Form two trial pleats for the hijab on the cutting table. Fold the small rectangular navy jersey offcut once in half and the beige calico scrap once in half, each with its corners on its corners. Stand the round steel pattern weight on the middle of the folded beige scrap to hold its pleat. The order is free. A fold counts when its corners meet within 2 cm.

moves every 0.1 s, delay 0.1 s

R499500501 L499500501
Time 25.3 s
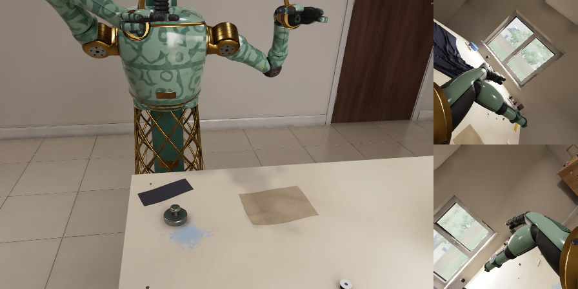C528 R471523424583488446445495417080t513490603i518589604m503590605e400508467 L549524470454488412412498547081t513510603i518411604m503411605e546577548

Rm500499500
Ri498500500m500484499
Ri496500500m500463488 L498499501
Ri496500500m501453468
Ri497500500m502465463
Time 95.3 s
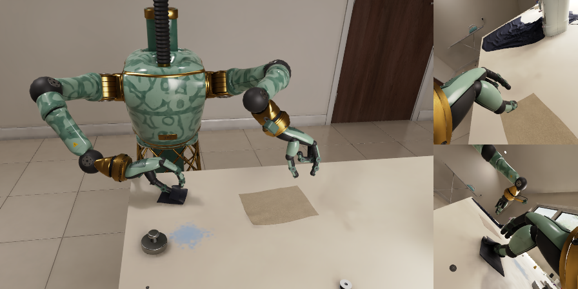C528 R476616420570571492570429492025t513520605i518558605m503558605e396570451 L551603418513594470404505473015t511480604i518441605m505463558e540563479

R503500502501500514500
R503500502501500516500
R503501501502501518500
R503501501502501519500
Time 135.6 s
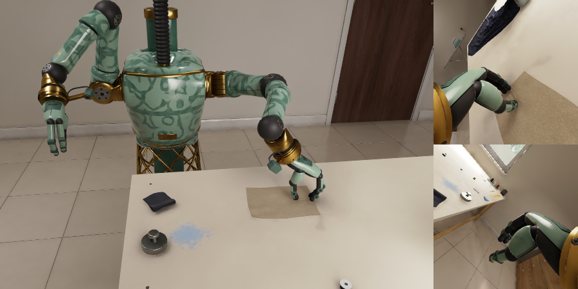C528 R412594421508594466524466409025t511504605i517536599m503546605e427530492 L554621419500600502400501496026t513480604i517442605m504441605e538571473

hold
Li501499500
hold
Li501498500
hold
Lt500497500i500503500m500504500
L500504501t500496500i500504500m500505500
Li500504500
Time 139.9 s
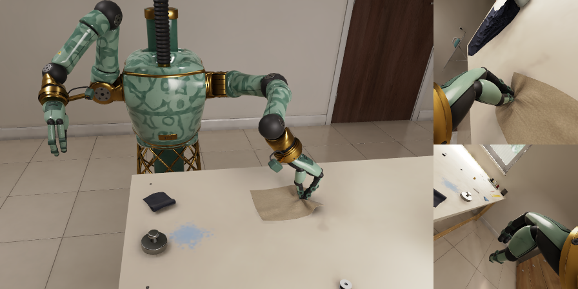C528 R413594420508594467524466409025t511504605i517536599m503546605e427530492 L554620419500600502400500496000t511466605i518460605m504461606e538571474

L499490502
L499489502
L498489501
L498493501
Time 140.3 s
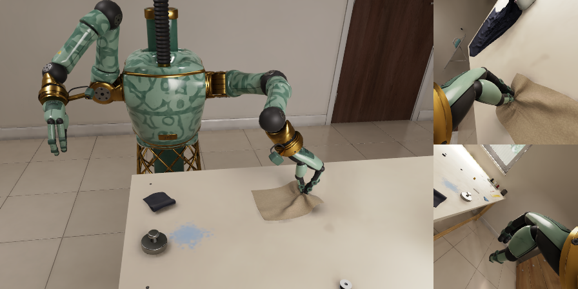C528 R413594421508594466524466409025t511504605i517536599m503546605e427530492 L554615419500600502400500496000t511466605i518460605m504461606e537569474

hold
hold
L497495501500498495500
L495489501501497490500
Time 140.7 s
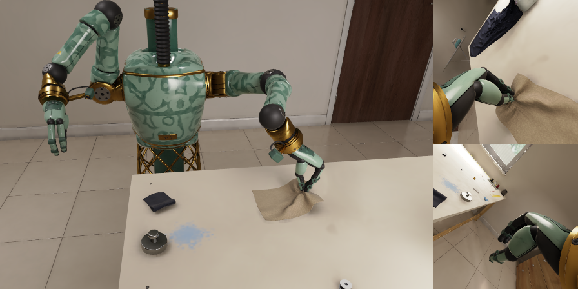C528 R413594421508594466524466409025t511504605i517536599m503546605e427530492 L554614419503600502400503495000t511466605i518460605m504461606e536568473

L491487500501496487500
L488489499501495485500
L486492499502495484500
L484496499502496484500
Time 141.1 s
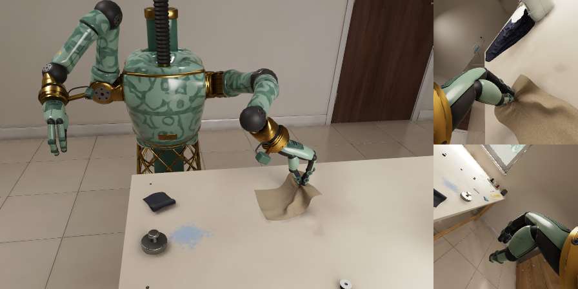C528 R412594421508594466524466409025t511504605i517536599m503546605e427530492 L550609418524597505404525489000t511466605i518460605m504461606e527567469

L484498499502497485500e471506488
L486499499501498488500e473505490
L491499500500499493500
hold
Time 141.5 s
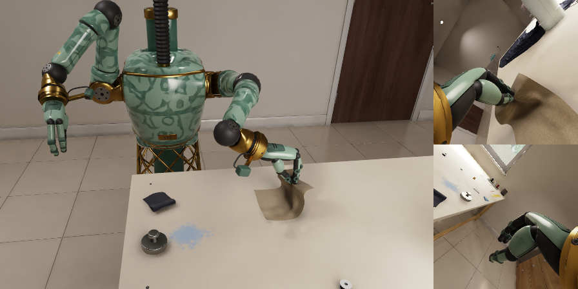C528 R412594421508594467524466409025t511504605i517536599m503546605e427530492 L544608417541591508410542486000t511466605i518460605m504461606e518569465

hold
hold
hold
hold
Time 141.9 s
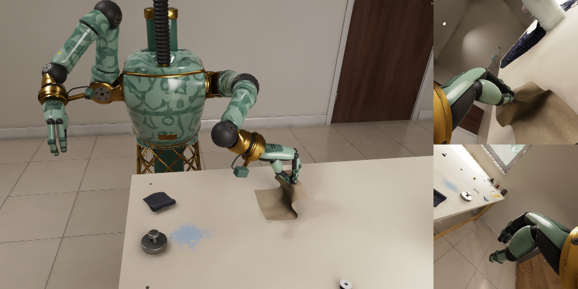C528 R412594421508594466524466409025t511504605i517536599m503546605e427530492 L545608417541591508410542486000t511466605i518460605m504461606e518569465

L501501503
L502501503
hold
hold
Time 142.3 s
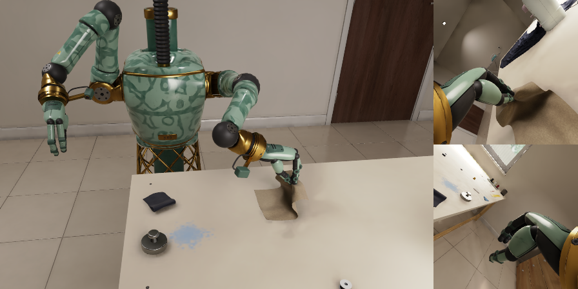C528 R412594421508594466524466409025t511504605i517536599m503546605e427530492 L545608417541591508410542486000t511466605i518460605m504461606e518569465

hold
hold
hold
hold
L496501501501500495500
